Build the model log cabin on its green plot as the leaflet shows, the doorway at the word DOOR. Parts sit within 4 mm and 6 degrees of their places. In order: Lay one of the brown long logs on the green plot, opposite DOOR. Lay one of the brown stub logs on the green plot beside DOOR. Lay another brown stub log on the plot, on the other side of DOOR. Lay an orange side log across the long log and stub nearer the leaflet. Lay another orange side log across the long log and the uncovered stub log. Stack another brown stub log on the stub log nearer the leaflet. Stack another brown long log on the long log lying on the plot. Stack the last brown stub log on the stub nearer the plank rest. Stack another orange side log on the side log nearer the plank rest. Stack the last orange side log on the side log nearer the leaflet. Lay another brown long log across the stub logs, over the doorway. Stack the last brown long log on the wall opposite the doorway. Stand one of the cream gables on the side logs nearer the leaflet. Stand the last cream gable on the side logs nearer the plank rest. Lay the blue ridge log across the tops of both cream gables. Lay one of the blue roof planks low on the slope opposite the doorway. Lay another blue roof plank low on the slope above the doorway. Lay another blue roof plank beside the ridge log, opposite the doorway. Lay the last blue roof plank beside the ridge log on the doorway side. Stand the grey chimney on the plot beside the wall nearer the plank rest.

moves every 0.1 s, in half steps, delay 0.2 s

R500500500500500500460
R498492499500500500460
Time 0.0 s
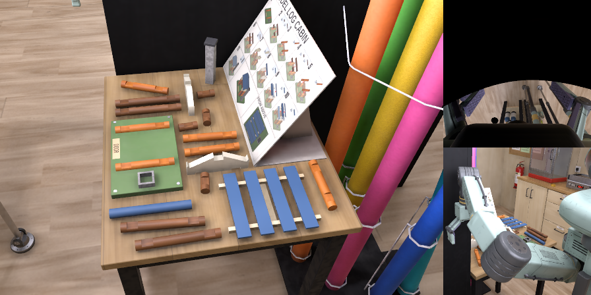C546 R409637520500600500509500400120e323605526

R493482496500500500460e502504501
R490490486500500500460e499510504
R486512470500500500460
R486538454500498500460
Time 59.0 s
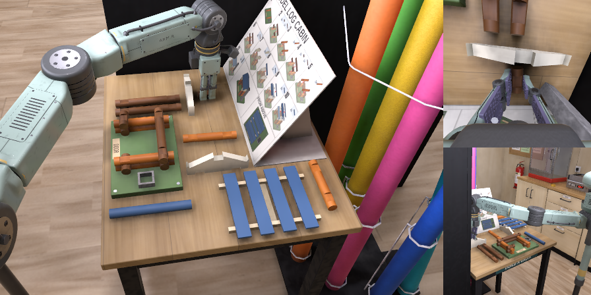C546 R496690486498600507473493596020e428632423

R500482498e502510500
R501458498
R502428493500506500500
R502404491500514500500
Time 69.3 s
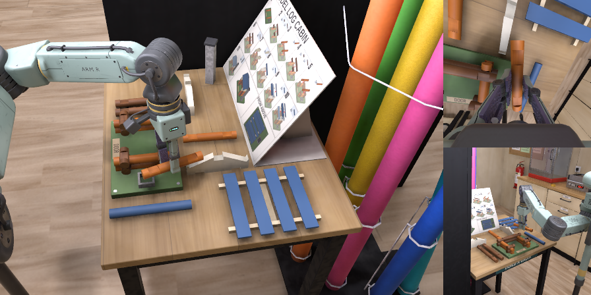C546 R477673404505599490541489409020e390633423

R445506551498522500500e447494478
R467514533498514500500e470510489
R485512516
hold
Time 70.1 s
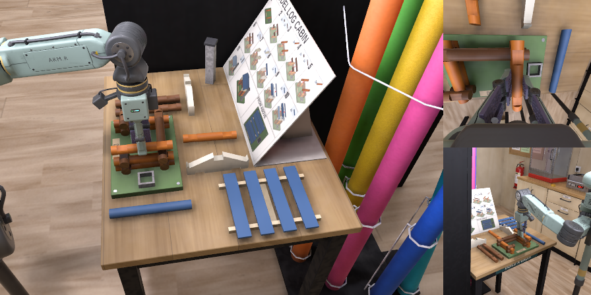C546 R461674416503599488519487403020e371632416

R501514498
R500516498
R500514500
R500510502
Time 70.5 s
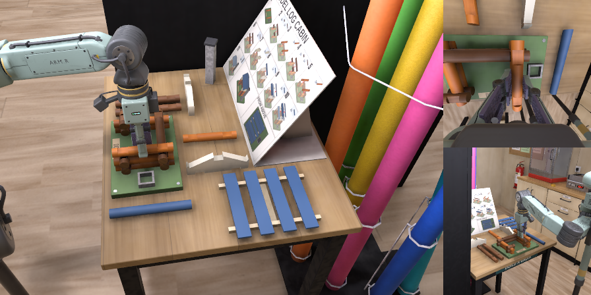C546 R461676416503599488519487403020e371633416

R500506500502500500510
R500502500500500500507
R500500500500500500500
hold
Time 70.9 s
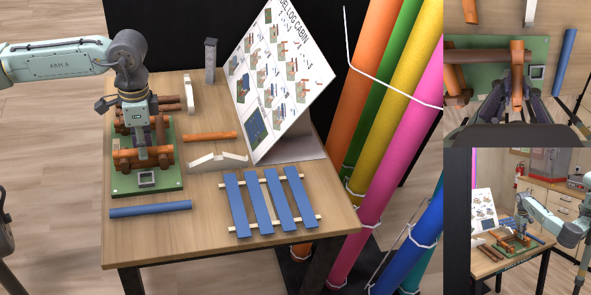C546 R461678416503599488519488403025e371634416

hold
hold
R501480504
R506462509
R527458524502500501500
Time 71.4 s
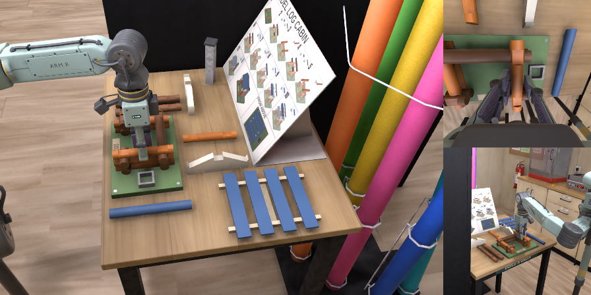C546 R461678416503599488519488403027e371634416

R553466540505502503503e561466520
R575488553507502502500e578472524
R589508560509502502500e589488525
R592526562511502501500e592500522
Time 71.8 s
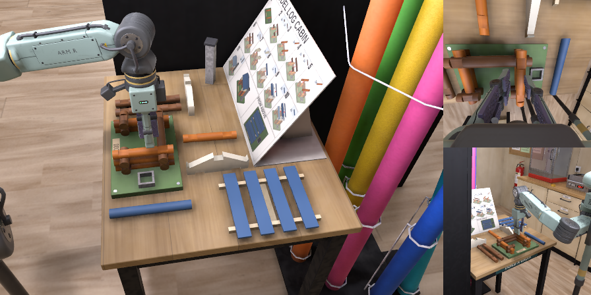C546 R467670421502599490518489402028e378629419

R591534560510504500500e589504517
R588540556508502500500e590508513
R581544552508502500500
R561544538508502500500
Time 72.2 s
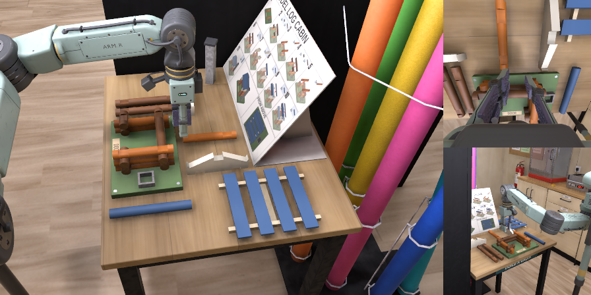C546 R486674434500600495516495401030e398628424

R537538524
R516524513
hold
hold
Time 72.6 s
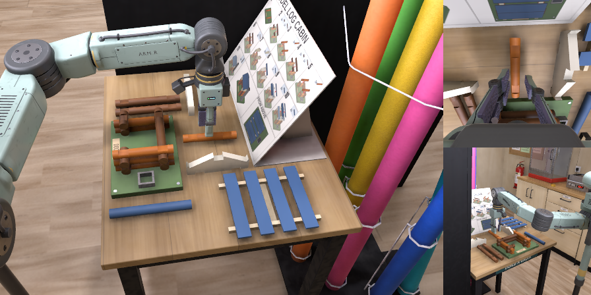C546 R499682442499600499515499401030e412631425

hold
R502514500502500500500
R502528500
R500536500
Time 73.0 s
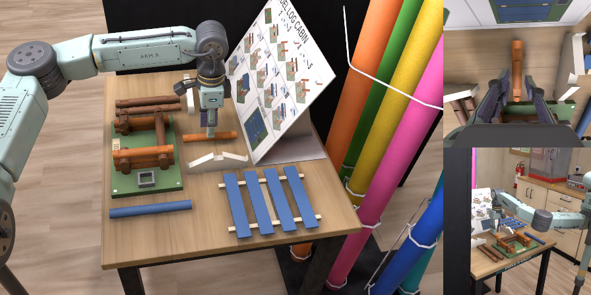C546 R499683443500600500515500401030e412632425

R500530500
R500516500e500500500
R500506500
hold
